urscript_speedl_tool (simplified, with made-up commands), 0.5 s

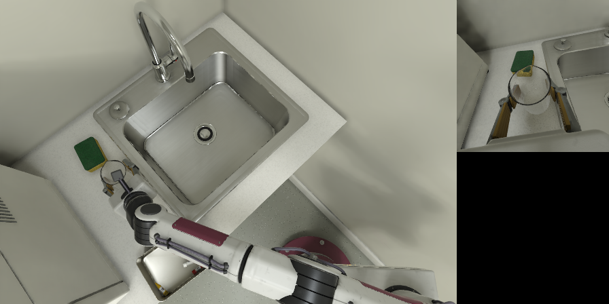R -324 788 178, -57 61 55, 70 0 72, 66. Camera 834, 1 95 30, 100 -1 0

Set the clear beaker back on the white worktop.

speedl(in_tool([-0.001, 0.001, -0.001, 0.00, 0.00, 0.00]), a=5)
rq_move(66)
